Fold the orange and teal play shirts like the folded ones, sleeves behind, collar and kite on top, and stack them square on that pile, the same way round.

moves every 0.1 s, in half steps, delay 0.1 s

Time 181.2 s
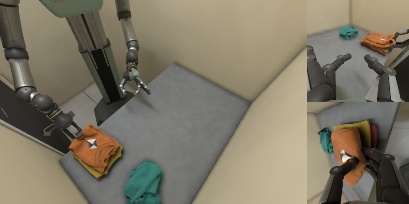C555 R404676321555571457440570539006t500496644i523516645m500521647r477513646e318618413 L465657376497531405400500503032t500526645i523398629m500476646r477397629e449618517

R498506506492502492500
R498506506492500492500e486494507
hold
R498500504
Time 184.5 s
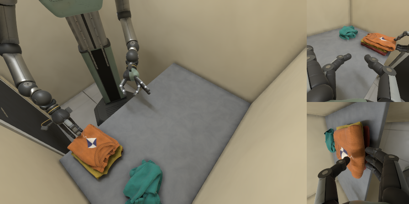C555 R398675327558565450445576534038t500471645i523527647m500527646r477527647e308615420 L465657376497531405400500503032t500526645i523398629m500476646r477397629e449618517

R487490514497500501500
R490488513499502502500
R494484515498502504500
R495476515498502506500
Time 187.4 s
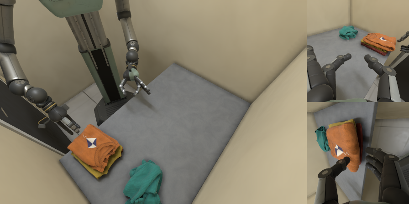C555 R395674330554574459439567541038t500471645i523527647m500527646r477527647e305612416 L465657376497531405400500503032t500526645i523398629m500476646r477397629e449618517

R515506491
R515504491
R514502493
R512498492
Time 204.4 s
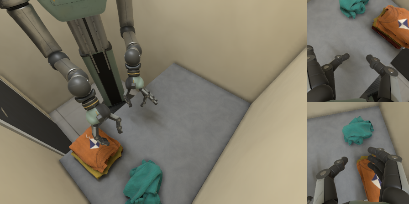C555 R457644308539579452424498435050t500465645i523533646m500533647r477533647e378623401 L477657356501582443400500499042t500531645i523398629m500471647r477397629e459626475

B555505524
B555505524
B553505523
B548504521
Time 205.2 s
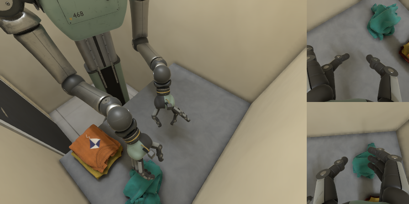C555 R499645279544579457433498426050t500465645i523533646m500533647r477533647e408623362 L513657329508582444401500486042t500531645i523398629m500471647r477397629e479626446

hold
hold
hold
hold
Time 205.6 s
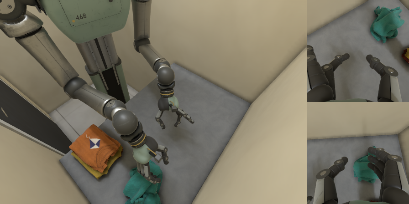C555 R503644277545579458434498425050t500465645i523533646m500533647r477533647e411623359 L516657328509582444401500485042t500531645i523398629m500471647r477397629e481626444

hold
hold
hold
hold
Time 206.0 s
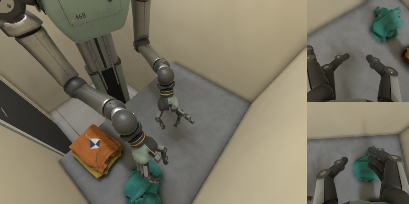C555 R503645277545579458434498425050t500465645i523533646m500533647r477533647e411623359 L516657327509582444401500485042t500531645i523398629m500471647r477397629e481626443

hold
hold
R491508482502500501500t500498500i500503500m500503500r500503500 L493508481501504498500
R482520459502500504500t500494500i500506500m500506500r500506500 L491516460501506498500
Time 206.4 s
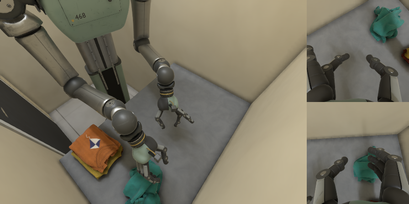C555 R503644277545579458434498425050t500465645i523533646m500533647r477533647e411623359 L516657328509582443401500485042t500531645i523398629m500471647r477397629e481626443

R476528445504502505500t500491500i500509500m500510500r500509500 L488522446503508499500
R474528439504502508500t500492500i500508500r500508500 L484524438504510498500
R470530437504502508500 L482526434502510497500
R467532434504502508500 L482526434502510497500
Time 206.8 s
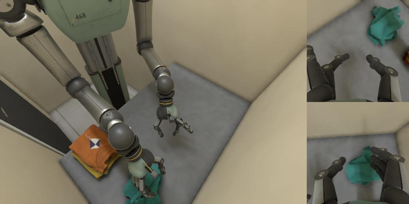C555 R498650266541582460433497426065t500458645i523540646m500541647r477540647e415621356 L513662317507583445400502491042t500531645i523398629m500471647r477397629e487627435

R469530438504502508500 L482526437504510498500
R471528439503502507500 L484524438502510497500
R475526444504500505500 L485522447501510498500
R478522454504500505500 L487516455501508498500
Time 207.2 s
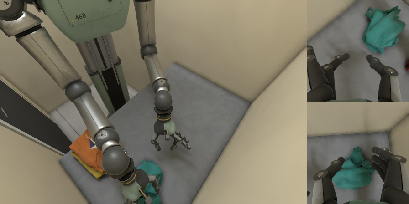C555 R492657252536585462432496426069t500456645i523543646m500543647r477543647e419618348 L510668302504584447400504498042t500531645i523398629m500471647r477397629e492625422

R487510477 L491508477
L496502495500502500500
hold
hold
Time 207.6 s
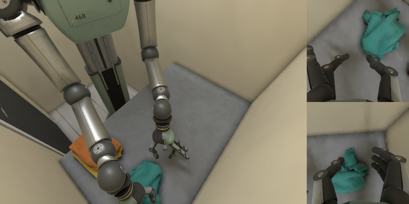C555 R489661245534587464433496426069t500456645i523543646m500543647r477543647e420616344 L508671296503585447400505502042t500531645i523398629m500471647r477397629e493624416

R499498502
hold
R498498499
R498498499
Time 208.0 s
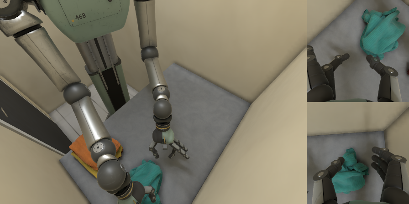C555 R489661246534587464432496426069t500456645i523543646m500543647r477543647e420616344 L508671296503585447400505503042t500531645i523398629m500471647r477397629e493624416

hold
R499498502
hold
hold
R493502503t500503500i500496500m500497500r500497500 L502494511497500501500
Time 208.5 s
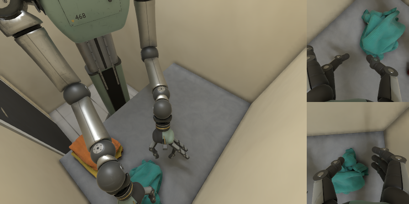C555 R489661245534587464432496426069t500456645i523543646m500543647r477543647e420615343 L508671296503585447400505502042t500531645i523398629m500471647r477397629e493624416

R487504505502500501500t500505500i500495500m500495500r500495500 L505488521494500498500
R482506509i500495500 L505484528491500499500e502506533
R482506509502500501500t500505500i500495500m500495500r500495500 L506484531491500499500
R482508509502500501500t500502500i500499500m500499500r500499500 L508482532490500500500
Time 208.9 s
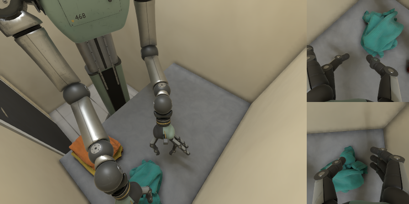C555 R486662246534587464432496426061t500460645i523538646m500539647r477539647e419616344 L509668300503582443400505502042t500531645i523398629m500471647r477397629e493625421

R482510509504500501500t500507499i500496500m500496500r500496500 L509482533490500500500
R480512508t500501500i500499500m500499500r500499500 L510480536488500499500
R481510507502500501500t500506499i500497500m500497500r500496500 L510478538488500499500
R482510509503500502500t500499500i500499500m500499500r500499500 L509476540488500499500
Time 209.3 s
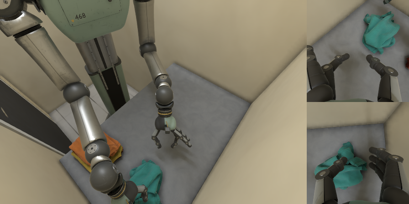C555 R482665248533588467432498426055t500464645i523536646m500536647r477536647e418617346 L511664307503577437400505502042t500531645i523398629m500471647r477397629e490626430

R482512509i500500501 L511474541488500499500
R483514508503500502500i500501500r500501500 L513474542488500499500
R486514507503500502500 L514472543488500499500
R487516505504500501500 L514470543487500498500
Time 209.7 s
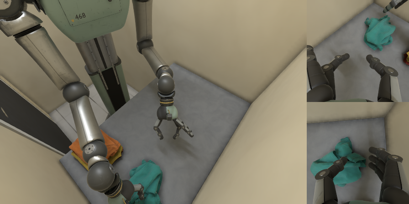C555 R478668249532589469433498426054t500463645i523536647m500535647r477535647e417618348 L514659316503572430400506501042t500531645i523398629m500471647r477397629e486627440

R488516507504500501500 L513470545487500498500e494498544
R492516504 L513470545486500500500
R494516506503500502500 L515468546484500502500
R497518505 L516468547484498502500
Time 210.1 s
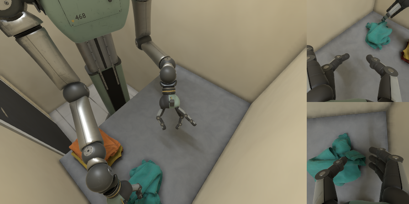C555 R476672250531590471433500426054t500463645i523536647m500535647r477535647e417618348 L517652325504564423400507500042t500531645i523398629m500471647r477397629e484626450

R498516503502500501500 L516468547483498503500
R495518504501500503500 L515466546483498503500
R496516502501500503500 L516464544483498503500
R497518505 L514466543483498503500
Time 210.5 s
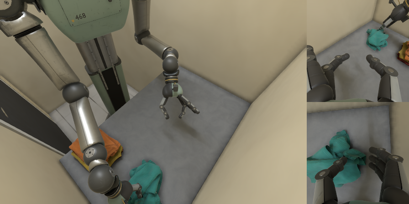C555 R476676250530591472433500426054t500463645i523536647m500535647r477535647e417618347 L521645335504554416400504498042t500531645i523398629m500471647r477397629e482624461

R498518503502500501500 L516466544483500503500
R498518503 L515466542484500502500
R497516501502500501500 L514466541484498502500
R496516502 L513468538486498503500
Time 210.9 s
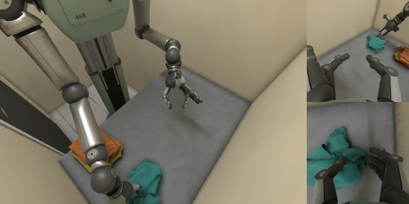C555 R475681251529592474433500426054t500463645i523536647m500535647r477535647e417618346 L525637344504544410400502496042t500531645i523398629m500471647r477397629e482620470

R497514501502500501500 L513472535487498501500
R499512502 L512472532487498501500
R500510500 L511476529489498502500
R499506502 L505484518
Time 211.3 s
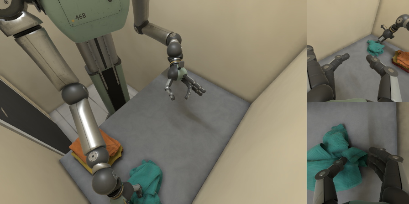C555 R475684251528593475433500426054t500463645i523536647m500535647r477535647e417618345 L528631351505536407400500495042t500531645i523398629m500471647r477397629e481617478

hold
hold
L500500500
hold
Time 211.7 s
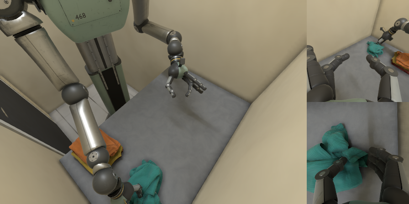C555 R475684251528592475433500426054t500463645i523536647m500535647r477535647e417618345 L528630352505534406400500494042t500531645i523398629m500471647r477397629e481616480

hold
R498498503
hold
hold
R499498502
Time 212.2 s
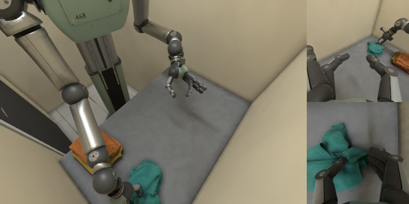C555 R475684251528593475433500426054t500463645i523536647m500535647r477535647e417618345 L528630352505534406400500494042t500531645i523398629m500471647r477397629e481616480

hold
Rt500499501
hold
hold
hold
hold
hold
Rt500501499
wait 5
Rt500503500i500497500m500497500r500497500
Rt500505500i500495500m500495500r500495500
Rm500495500r500495500
Rt500505500i500495500m500495500r500495500
Rt500505500i500495500m500495500r500495500
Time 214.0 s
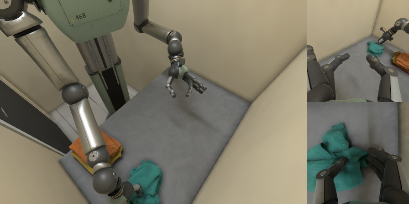C555 R475684251528593475433500426048t500466645i523532647m500532647r477532647e417618346 L528630352505534406400500494042t500531645i523398629m500471647r477397629e481616480

Rt500505500i500495500m500495500r500495500
Rt500505500i500495500m500495500r500494500
Rt500505500i500495500m500495500r500494500
Rt500505500i500495500m500495500r500494500
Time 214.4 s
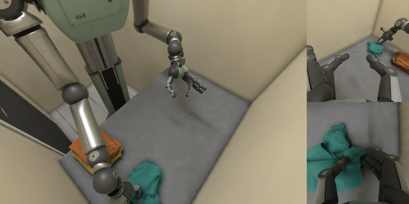C555 R475684251528593475433500426037t500471645i523527647m500526647r477526647e417618346 L528630352505534406400500494042t500531645i523398629m500471647r477397629e481616480

Rt500505500i500495500m500495500r500494500
Rt500505500i500495500m500495500r500494500
Rt500505500i500495500m500495500r500494500
Rt500505500i500495500m500495500r500494500
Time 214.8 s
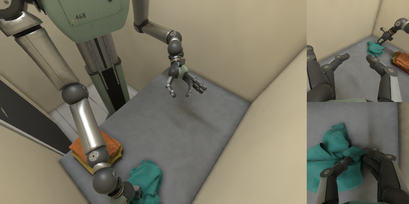C555 R475684251528593475433500426027t500476645i523521647m500521647r477519647e417618346 L528630352505534406400500494042t500531645i523398629m500471647r477397629e481616480

Rt500505500i500495500m500495500r500494500
Rt500505500i500495500m500495500r500494500
Rt500505500i500495500m500495500r500494500
Rt500505500i500495500m500495500r500494500
